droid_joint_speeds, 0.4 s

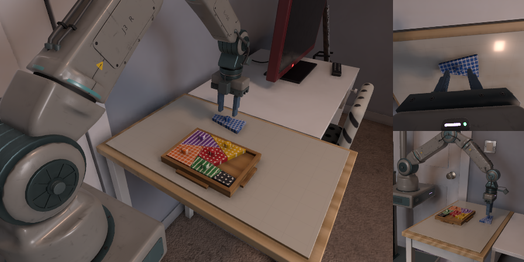R joints 1 48 -3 84 4 48 0, 650 -38 62, 0 0 -100, -10 -99 0, 42. Torso joints 482. Camera -45 -314 501, 71 40 -58, 49 -87 0

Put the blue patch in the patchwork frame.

[0.01, 0.02, 0.00, -0.01, 0.00, -0.02, 0.00, 0.62, 0.000]
